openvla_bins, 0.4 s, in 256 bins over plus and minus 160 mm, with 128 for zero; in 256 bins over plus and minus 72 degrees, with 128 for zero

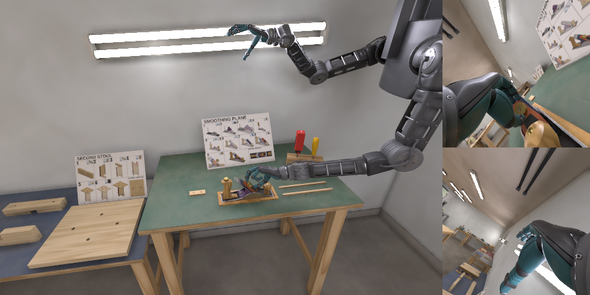R 70 -439 869, -78 59 19, -61 -66 -44, 96, tips 15 -12 123, 21 106 124, 4 106 125, -13 107 122. L 144 164 945, -66 69 29, 73 68 4, 33, tips 15 -23 124, 23 -71 125, 6 -70 125, -10 -40 64. Base. Camera 680, -5 -88 -47

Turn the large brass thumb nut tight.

128 128 128 128 128 128 255 128 128 128 128 128 128 128 128 128 128 128 128 125 132 130 130 126 127 86 128 128 128 128 128 128 128 128 129 128 128 128 128 128 128
